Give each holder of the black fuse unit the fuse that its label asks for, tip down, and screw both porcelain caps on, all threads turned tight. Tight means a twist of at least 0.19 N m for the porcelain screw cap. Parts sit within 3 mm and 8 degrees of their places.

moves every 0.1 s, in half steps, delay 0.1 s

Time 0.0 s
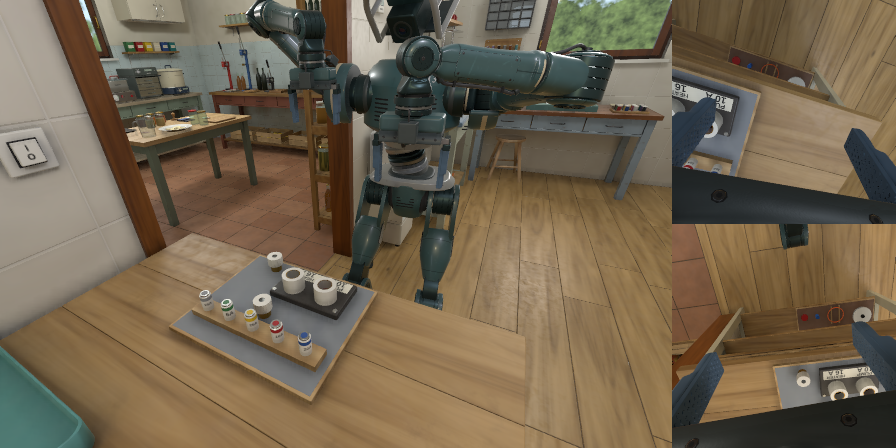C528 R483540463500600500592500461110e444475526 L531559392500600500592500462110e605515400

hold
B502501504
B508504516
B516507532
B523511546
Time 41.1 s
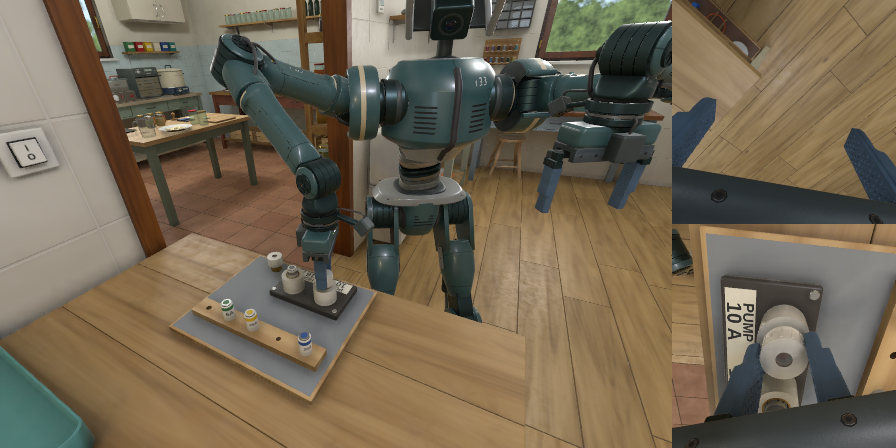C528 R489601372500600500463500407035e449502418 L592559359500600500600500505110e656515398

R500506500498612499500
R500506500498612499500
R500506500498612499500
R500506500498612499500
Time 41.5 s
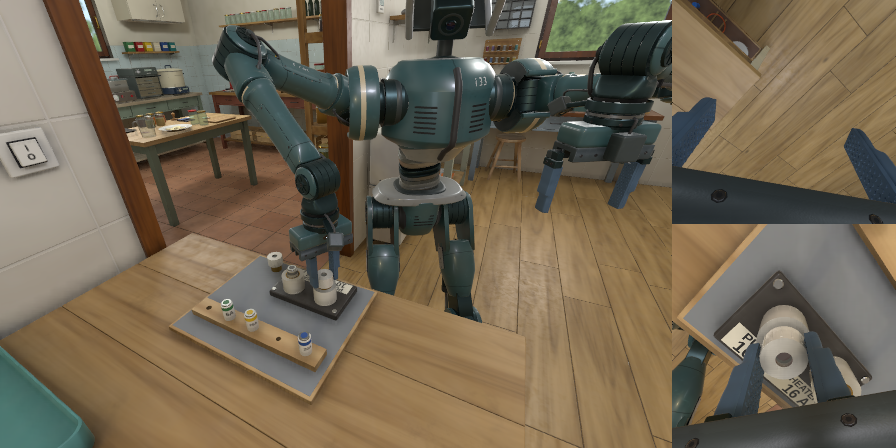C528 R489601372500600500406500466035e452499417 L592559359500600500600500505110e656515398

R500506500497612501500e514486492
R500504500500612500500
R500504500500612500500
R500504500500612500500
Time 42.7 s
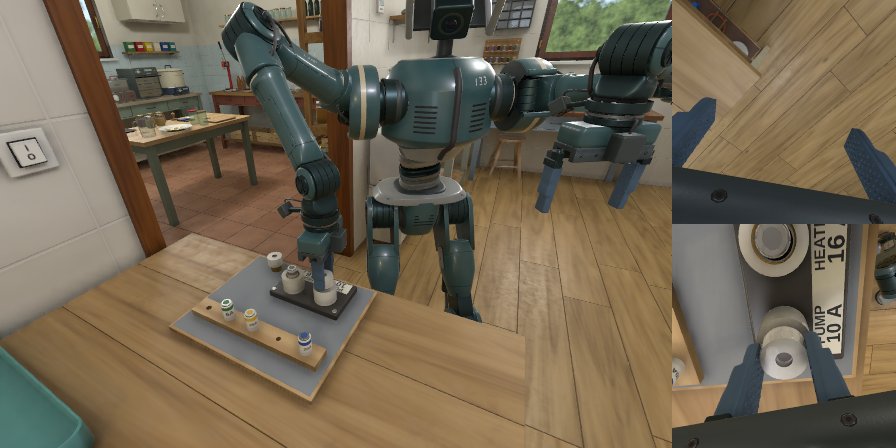C528 R489601372500600501544499590035e460491414 L592559359500600500600500505110e656515398

R501500498498504499500
hold
R501500498498500499510
R501500498498498499500
R500500500498490499500
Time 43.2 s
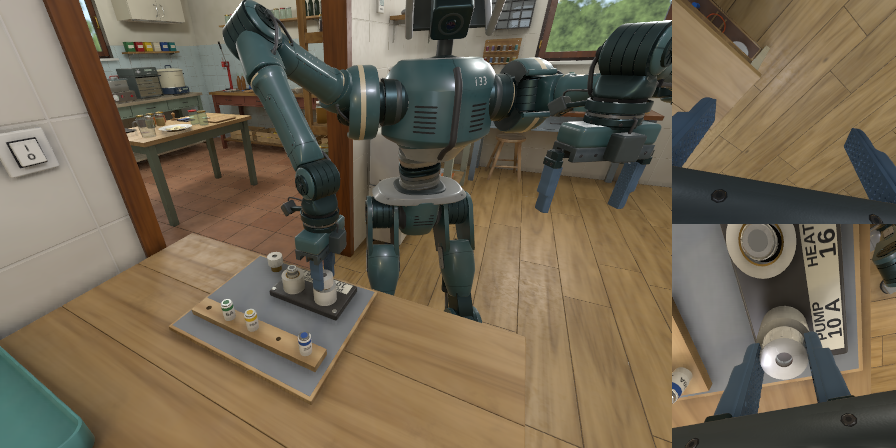C528 R489601372500600500544500590045e460491414 L592559359500600500600500505110e656515398

R499500502500458500500e485512507
R500500500499424502500
R498500499499408502500
R500500500502402501500
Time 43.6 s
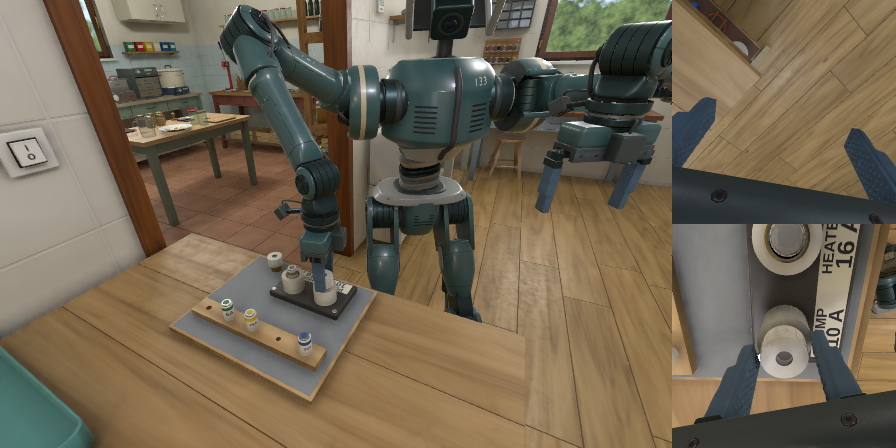C528 R489601372500600499507501600045e456494415 L592559359500600500600500505110e656515398

R500500500502400501500
R500502500500400500500e479522509
R499502502500400500500
R499500502500400500500
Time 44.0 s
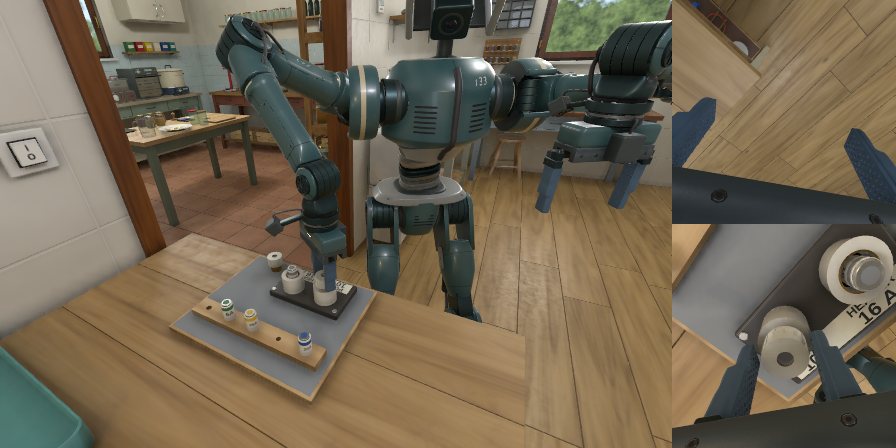C528 R489601372500600500438500578045e452498417 L592559359500600500600500505110e656515398

R500498500500402500500
R500500500500400500500
R500502500502400501500
R500502500502402501500e490516503
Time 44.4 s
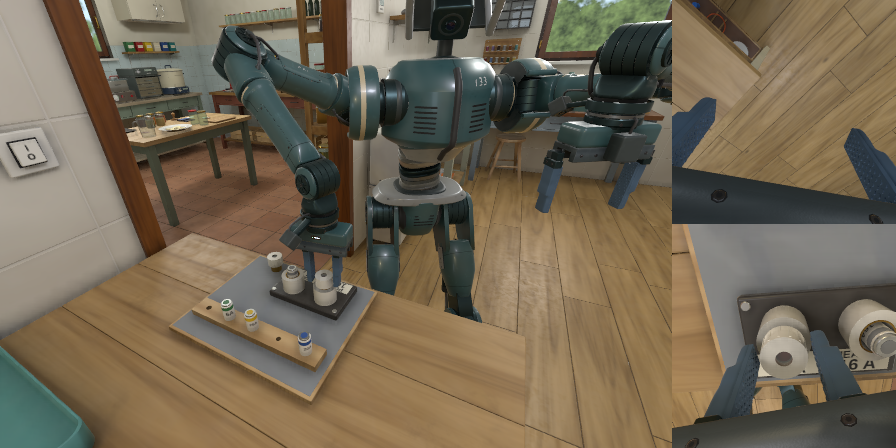C528 R489601372500600500401500515045e450501418 L592559359500600500600500505110e656515398

R501500498500402500500
R500500500500400500500
R500500500500400500500
R500500500500408500500
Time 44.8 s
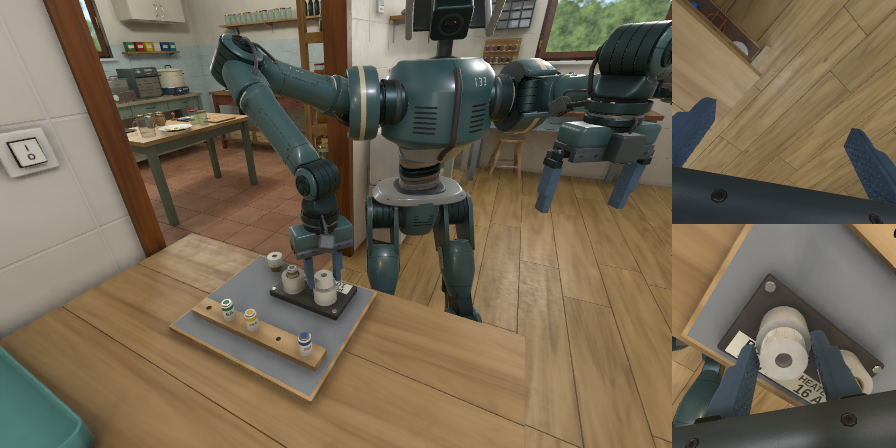C528 R489601372500600500417500445045e448503419 L592559359500600500600500505110e656515398

R500500500500442500500
hold
R500500500500496500500
R500500500500500500460
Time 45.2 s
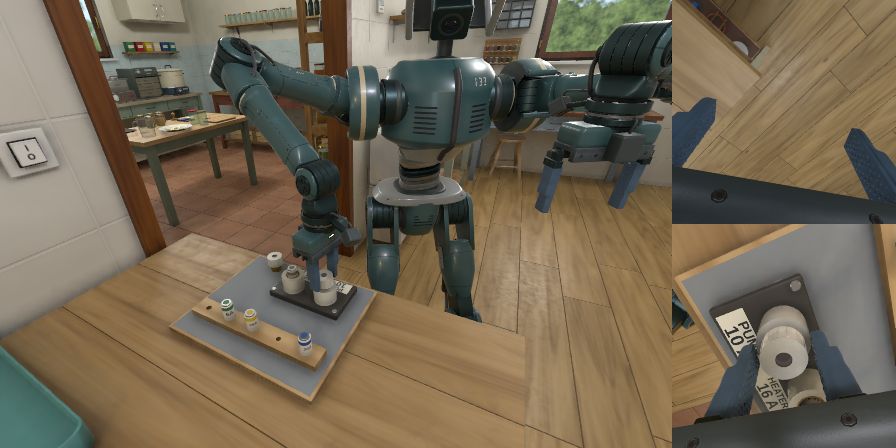C528 R489601372500600500441500419045e448504419 L592559359500600500600500505110e656515398

R500500500500500500460
R500500500500500500460
hold
R500500500500508500500
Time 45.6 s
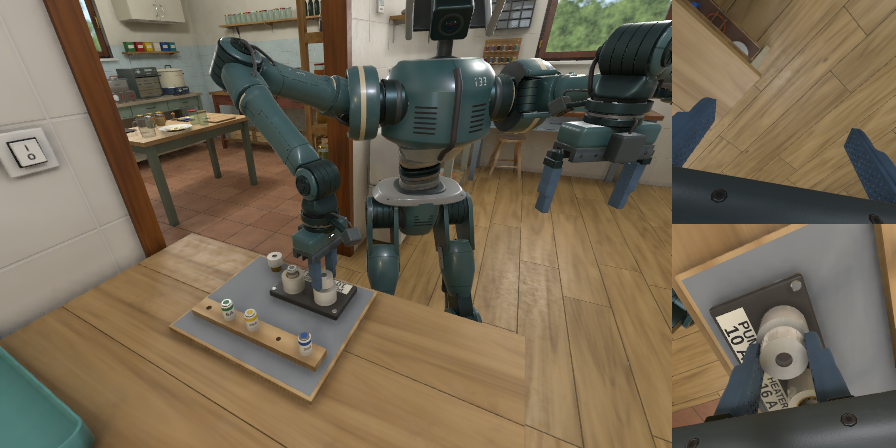C528 R489601372500600500441500419035e448504419 L592559359500600500600500505110e656515398

R500500500500544500500e500500500
R500502500500582500500
R500502500498600499500
R500502500498602499500
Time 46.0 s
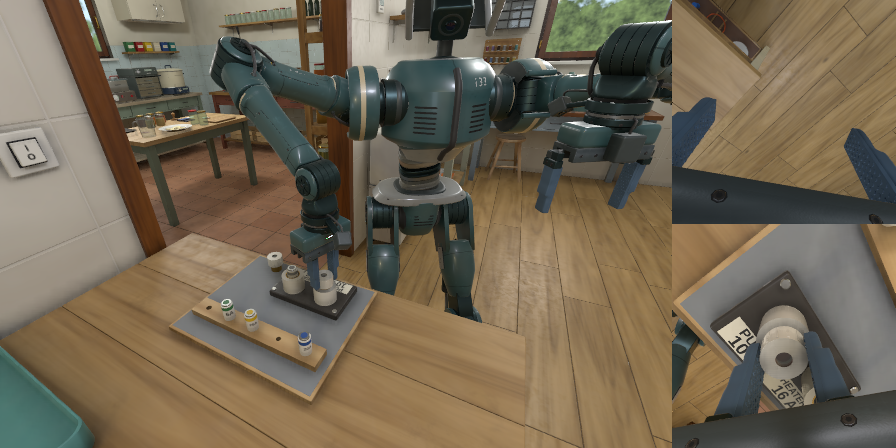C528 R489601372500600500409500458035e449503418 L592559359500600500600500505110e656515398

R500504500500604500500
R500504500498604499500e506494496
R500504500498604499500
R500506500498604499500
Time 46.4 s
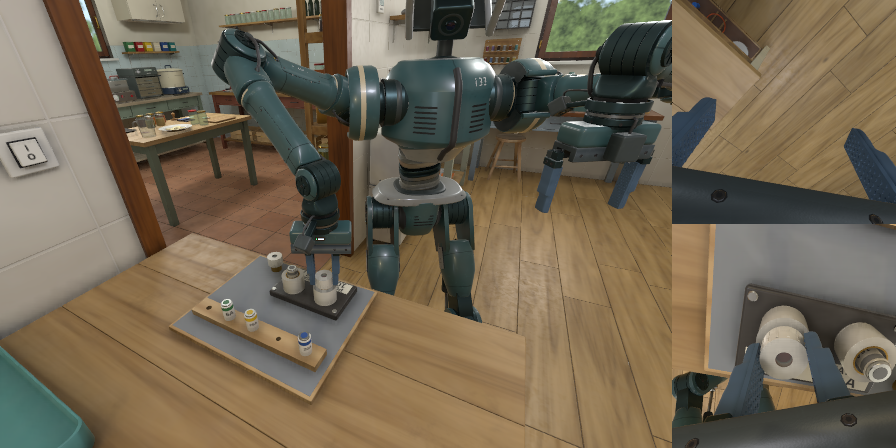C528 R489601372500600500403500524035e451501417 L592559359500600500600500505110e656515398

R500506500498604499500
R501506498498606499500
R501508498498604499500
R500508500498604499500
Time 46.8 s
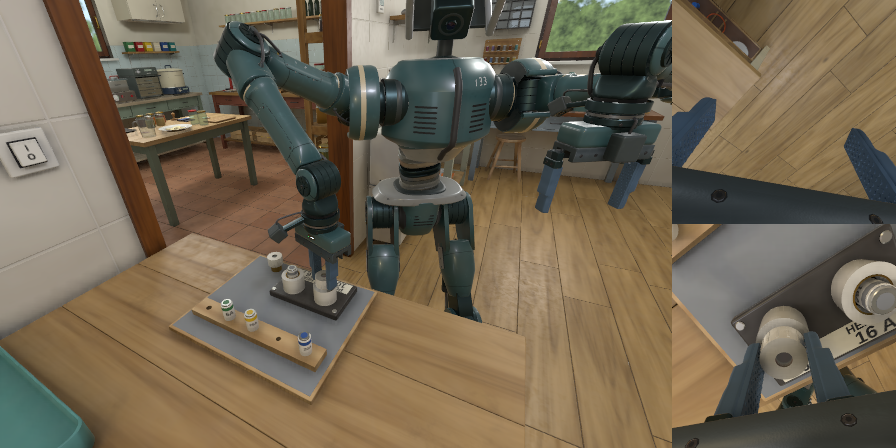C528 R489602372500600500447500585035e454497416 L592559359500600500600500505110e656515398

R500508500498604499500
R500508500498600499500e515488493
R501508498498580499500
R501506498498558499500
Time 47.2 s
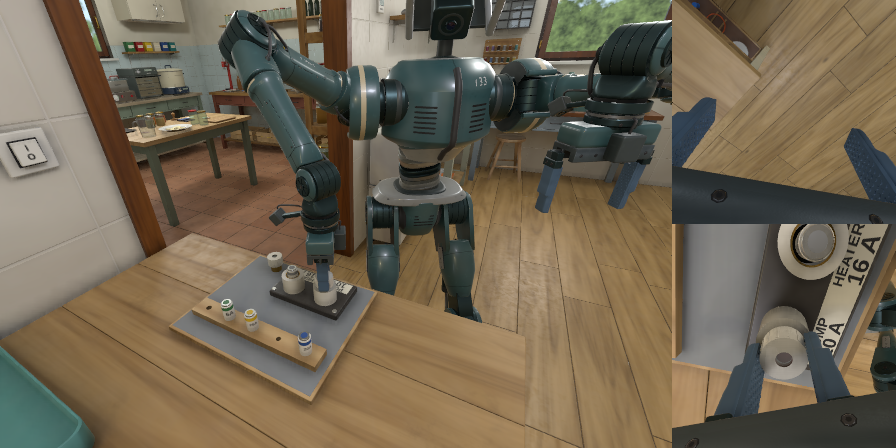C528 R489602372500600501518499598035e457494414 L592559359500600500600500505110e656515398

R501506498497530501500
R500506500497512501500
hold
hold
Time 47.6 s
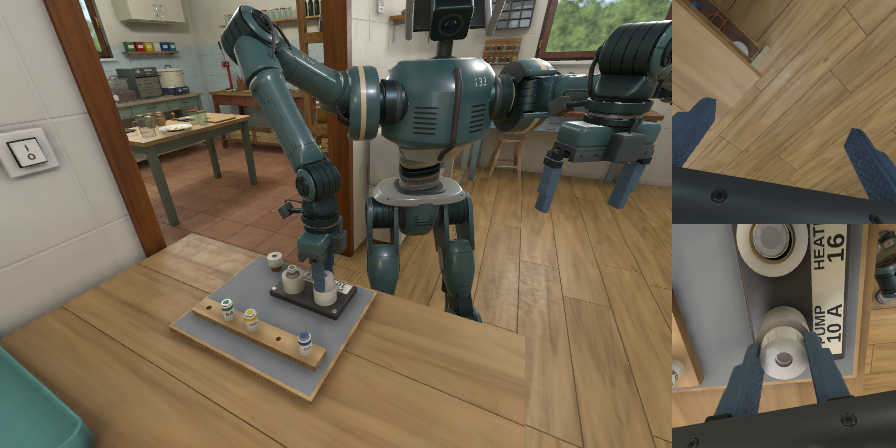C528 R489602372500600501537499593035e458493414 L592559359500600500600500505110e656515398

R501504498498500499500
R501504498498498499519
hold
R500502500
hold
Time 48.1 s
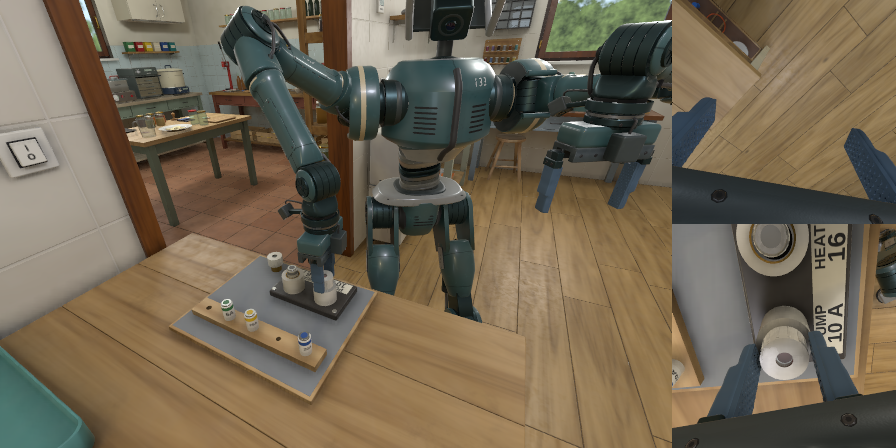C528 R489602372500600500536500593051e458493414 L592559359500600500600500505110e656515398

R500498500500492500500
R500488500500454500500
R498476499500412500500
R494472504499392502500
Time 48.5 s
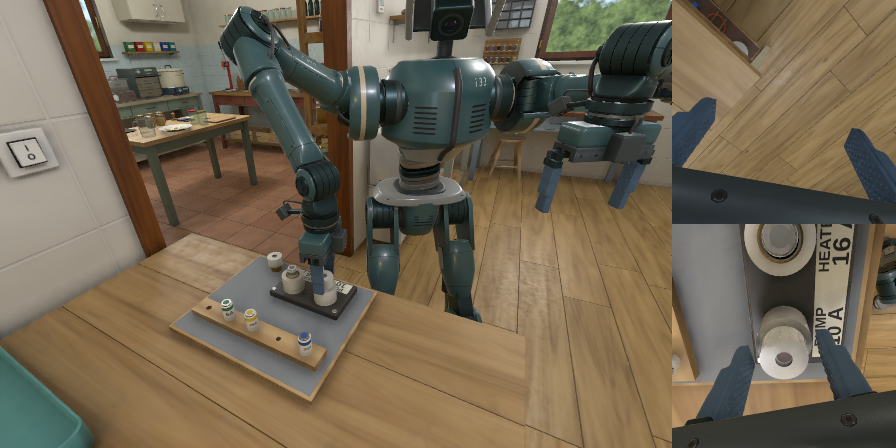C528 R489600372500600500513500599054e455494416 L592559358500600500600500505110e656515398

R489476511499388502500
R480478520500386500500e456520543
R470482529502386501500e450526554
R463488537502388501500
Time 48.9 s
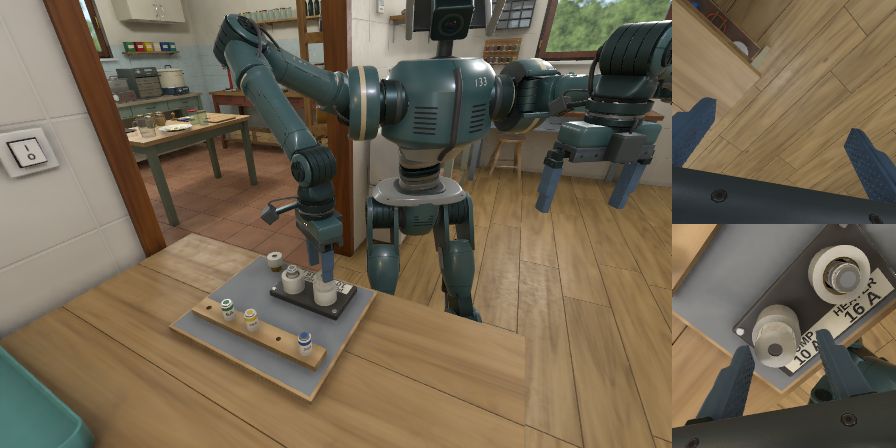C528 R485595375500600499435501576054e447497426 L592559358500600500600500505110e656515398

R461494543502388501500
R458498544502386501500
R455500545502386501500
R458502544502394501500
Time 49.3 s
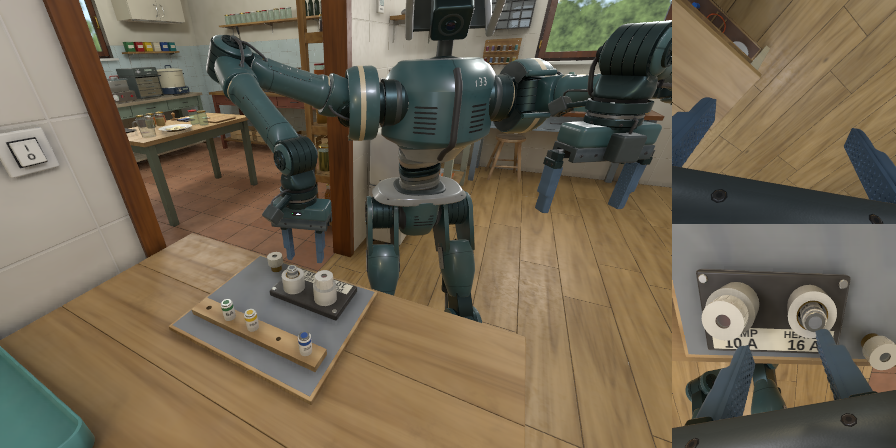C528 R477594384500600500400500501054e437506441 L592559359500600500600500505110e656515398

R461504541500398500500e476534566
R462506539500394500500e494492551
R459506540501390503500
R459512540501388503500
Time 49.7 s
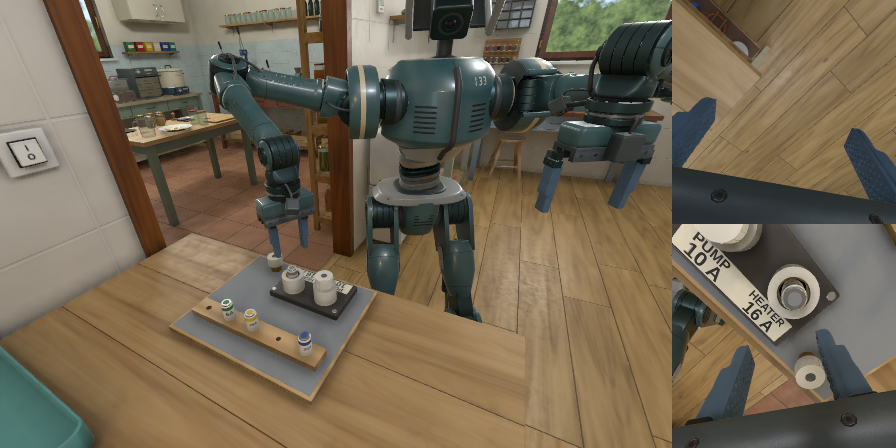C528 R467595394500600499436500423054e434506453 L592559359500600500600500505110e656515398

R462518539502388501500
R467520532502386501500
R473518526502386501500
R480516520502386501500
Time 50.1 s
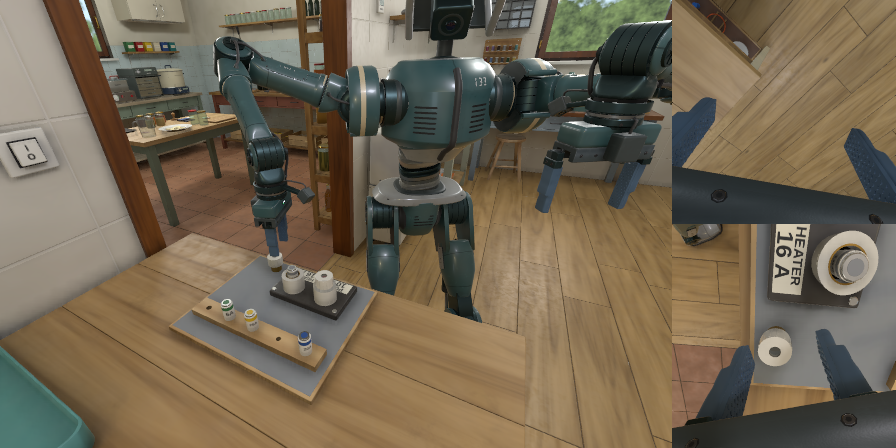C528 R460599401500600500515500401054e436501458 L592559359500600500600500505110e656515398

R484514515502388501500
R489508511500418500500
R496502505500464500500
hold
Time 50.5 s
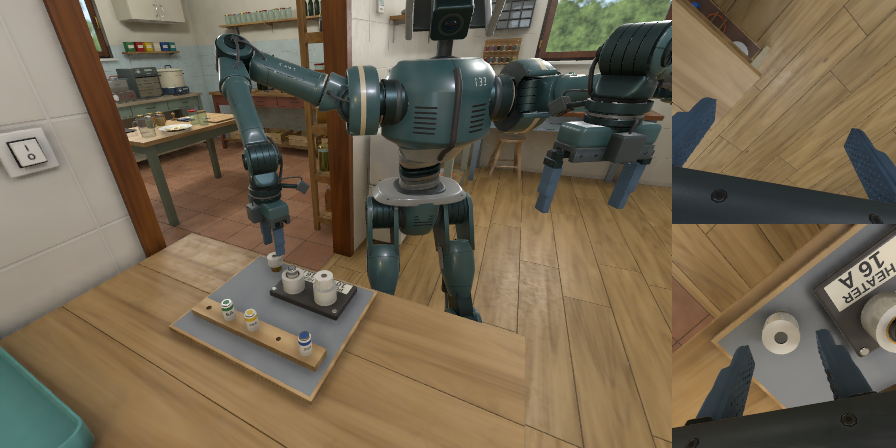C528 R458601404500600499566499425054e436500459 L592559359500600500600500505110e656515398

hold
R498514499
R497528501
R497538501
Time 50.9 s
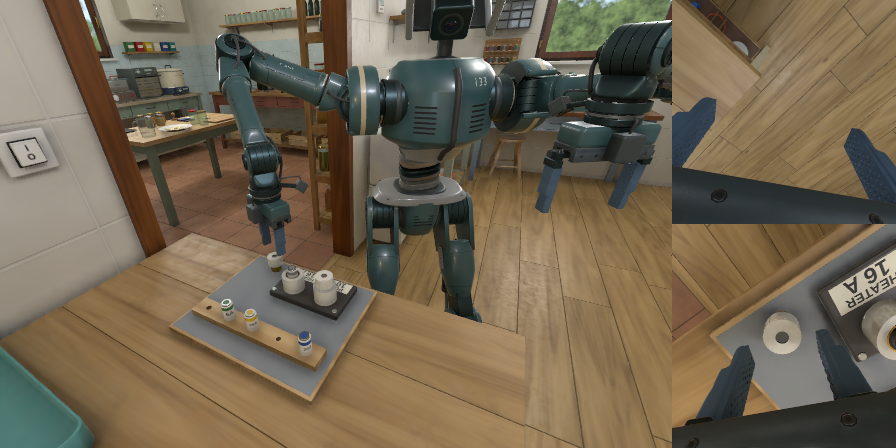C528 R457603404500600500566500425054e436502458 L592559359500600500600500505110e656515398

R498540499
R500534500
R499522502
R500512500
